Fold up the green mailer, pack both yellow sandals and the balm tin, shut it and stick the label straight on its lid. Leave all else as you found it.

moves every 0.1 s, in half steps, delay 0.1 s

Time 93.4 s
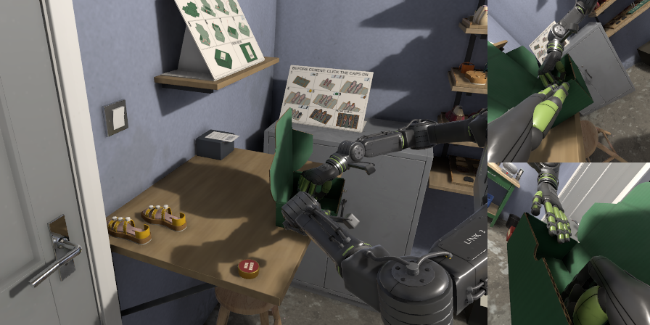C524 R550642500463590477424457451000t521544580i517549625m506544574r490541566l478539560e656607557 L542639452505597524476525406031t555396575i527354594m505347602r482353595l460376583e562590351

L506544499i499503504l501503505e494510513
Li499505506r500504505
Ri506474486 L507536497i499506508r500505506l501505507
Ri506473486 Ll501507508
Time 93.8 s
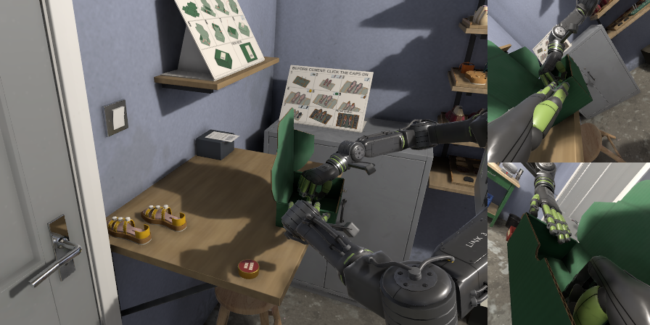C524 R550642500463590477424457451000t521544580i517550625m506544574r490541566l478539560e656607557 L542641452504596529476529407034t555396575i527351590m505344599r482351592l460373580e563591351

Li499509510m500503504r500506507l501507509
L507534497m500504505l501508509
Ri507473485 L508528495483500497500i500508509r499506507l501507509
L508494486487494494500i500507507m500505506l501508510
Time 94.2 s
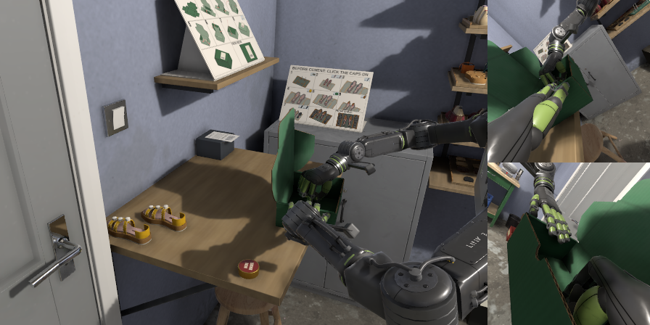C524 R550642500463590477424457451000t521544580i517549625m506544574r490541566l478539560e655607557 L542641452504595530476530408032t555396575i527354593m505344599r483352594l460373580e563591350

L509458477493488493500i500507508r499506507
Ri507473485 L504446463500480496500i500507507m500503504r500506507l501506506
L498450450506474499500i500501502m500499500r500503503l500499498
L495470439506470499500i500497498m500498498r501498498l500497496
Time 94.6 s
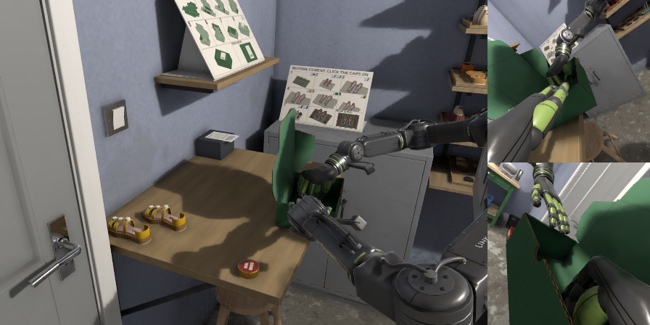C524 R550642500463590477424457451000t521544580i517547624m506544574r490541566l478539560e655607557 L543634447504595530486531406026t555396575i527362601m504349605r482359601l461381590e567587344

L490484435506468499500i500496496m500498497r501496496l499496495
L483490440507468500500i500496496m500498497
L473494455506472499500r500498498
L448496489503482499500i500498498m500497496
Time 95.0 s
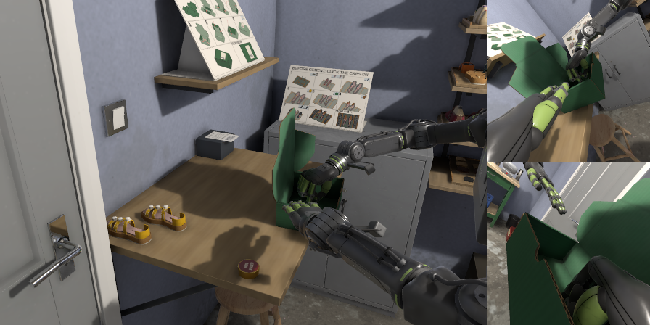C524 R550642500463590477424457451000t521544580i517548625m506544574r490541566l478539560e656607557 L539629433496593536508536407027t555396575i527359599m504349605r483356598l460378586e579581330

L423498523500490500500l500499500
L410500539499492502500e443522554
L414502541
L434500546499502502500
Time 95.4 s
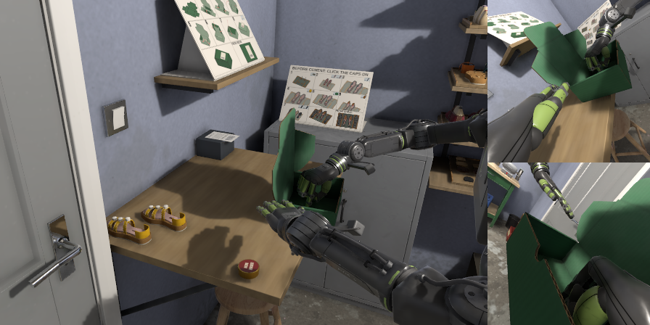C524 R550642500463590477424457451000t521544580i517548625m506544574r490541566l478539560e656607557 L524629434493593537518538409028t555396575i527357597m504349605r482355598l460377585e574583335

L460504553500512500500
L483506562500524500500
L503506563499528502500
L540496534499518502500
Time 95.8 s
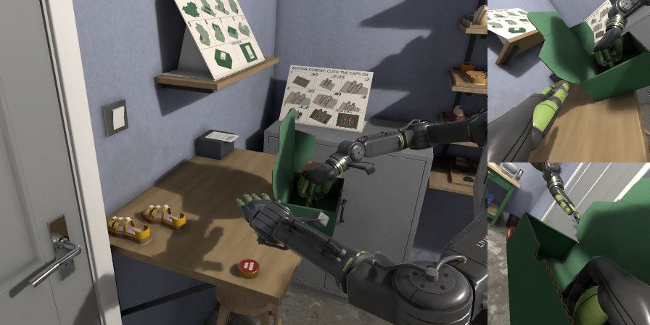C524 R550642500463590477424457451000t521544580i517548625m506544574r490541566l478539560e656607557 L513629445497593538509538408028t555396575i527357597m504349605r482355598l460377585e564588348

L572488502499500502500
L582490492500482500500
L577496505500472500500
L563498515500472500500i502499499
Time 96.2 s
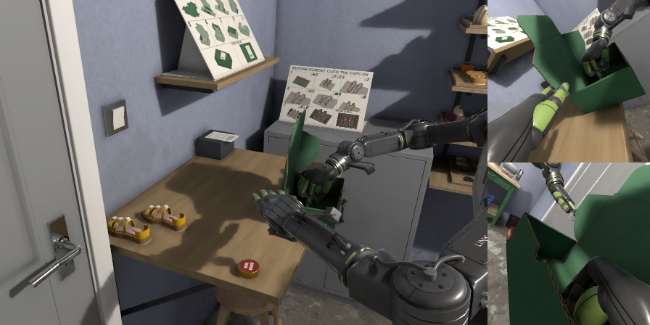C524 R550642500463590477425457451000t521544580i517547624m506544574r490541566l478539560e656607557 L524628448497593537508537408028t555396575i525357597m504349605r482355598l460377585e566586345

L553500521500476500500i504499499
L549500523498478499500i505498498e500488496
Ri506476486 L546500524497478501500i505498498
L544500527499478502500i506498497
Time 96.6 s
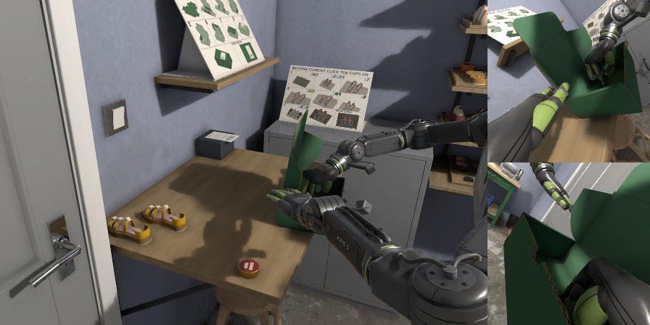C524 R550642500464590477424457451000t521544580i518544623m506544574r490541566l478539560e656607557 L534628450490593536528537411028t555396575i522358598m504349605r482355598l460377585e568582341

Ri505479488 L543502533499476502500i507497497
Ri505480488 L540500538499472502500i510497496
Ri505482489 L535498543499470502500i511496496
Ri504484491 L531498545497468501500i512497496
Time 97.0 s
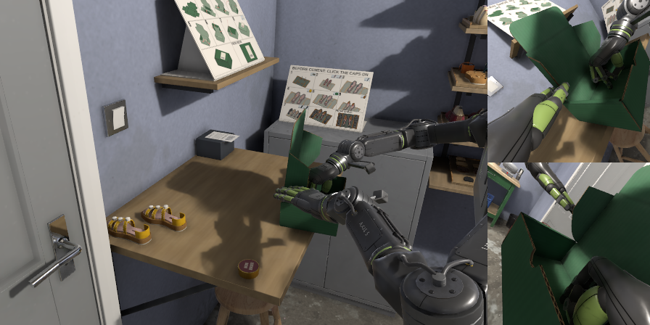C524 R550642500464590477424457451000t521544580i518541622m506544574r490541566l478539560e656607557 L541628454482593533546538420028t555396575i521358599m504349605r482355598l460377585e566588344

Ri504485492 L528496546497468501500i510496495
Ri503486492 L522496544497468501500i510497495
Rt500501500i503486492 L515498544496466502500m501497497
Ri503487493 L507496546496466502500m504497496
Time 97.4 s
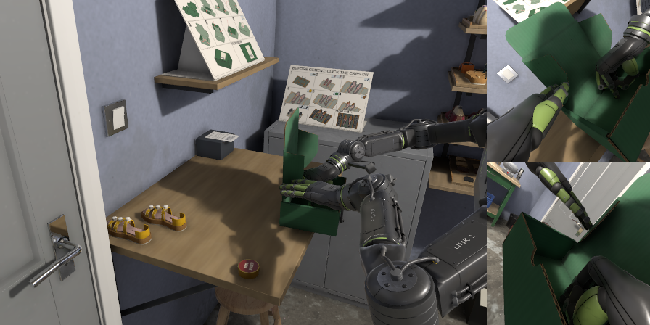C524 R551642500464591477424458451000t521543581i518542622m506544574r490541566l478539560e656607557 L546627462475593528566538435028t555396575i529356596m501350606r482355598l460377585e560597359

R512540503 L505496522497478501500i504499498m505496495
R514524504i503487493 L504498467497504501500m505496495
R514508504i503487493 L496500422496524502500i501499499m506496495
R511490502i503488494 L479500408496530502500
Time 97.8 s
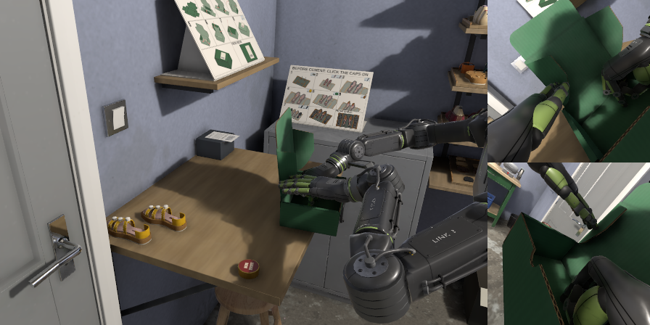C524 R551642500465591477424458450000t521544580i518543623m506544574r490541566l478539560e656607558 L546626464471593524574538445030t555396575i535355594m503347603r482355598l460377585e558601367

R511462497502504497500i502490495 L466498414497534501500i494501502m501500500
R511422493504512498500i500499499 L457496422497536501500i493502503m499501501
R512408491504518493500i499504502 L467490431499532502500i493502503
R512414488505522491500i499504502 L502484447502528501500
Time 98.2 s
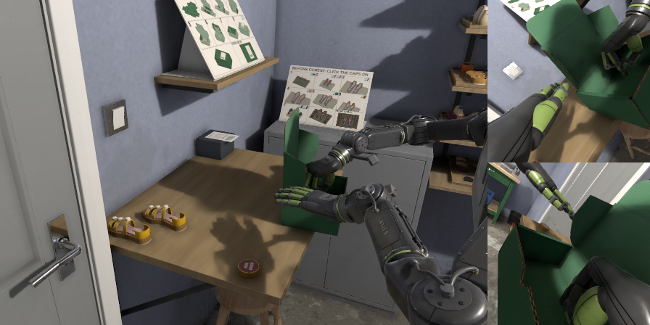C524 R552634500467593480421462453000t521543581i519538620m506544574r490541566l478539560e656603559 L540626445477593528558537427031t555396575i530355595m505346601r482355598l460377585e571587338

R516436486505526489500i499505502 L531484458501526498500
R520462482504530486500i499504502 L542484462498526499500
R525482482502532485500i499505502 L545484464498526499500
R525488482502532485500 L544486466498526499500
